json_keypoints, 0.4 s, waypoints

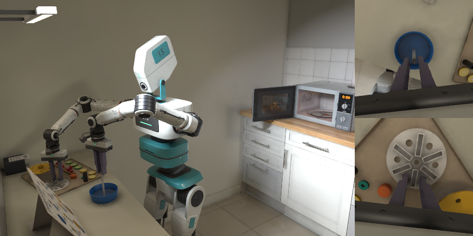R 516 -359 24, 0 0 -100, 73 -69 0, 28. L 411 -28 146, 0 0 -100, 35 -94 0, 22. Base. Camera 1006 1203 778, -64 -72 -27, -74 67 -3
{"right": {"points": [516.0, -359.4, 144.1, 498.5, -342.6, 24.2, 533.3, -375.4, 24.0]}, "left": {"points": [411.2, -27.8, 266.4, 418.6, -47.7, 146.4, 404.0, -8.8, 146.3]}, "base": [0.0, 0.0, 0.000]}

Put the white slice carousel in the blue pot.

{"right": {"points": [515.8, -359.5, 144.4, 498.4, -342.6, 24.5, 533.2, -375.5, 24.4]}, "left": {"points": [411.2, -27.5, 291.4, 418.6, -47.6, 171.6, 404.1, -8.6, 171.3]}, "base": [-0.1, 0.0, 0.000]}
